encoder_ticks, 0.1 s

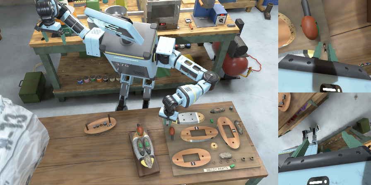R joints 36 130 29 98 -40 114 -153, 308 -392 444, 0 0 -100, 0 -100 0, 110. L joints 100 70 -77 117 83 -90 38, 437 353 30, 0 0 -100, -15 -99 0, 20. Torso joints 400. Base. Camera 1264 416 1221, -65 -19 -74, -27 96 -1
2456,3525,2380,3163,1590,3346,307,110,3183,2842,1172,3376,2994,1028,2479,20,400,0,0,2048

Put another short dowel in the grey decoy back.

2456,3525,2380,3163,1590,3346,307,110,3183,2841,1172,3375,2994,1028,2479,1,400,0,0,2048
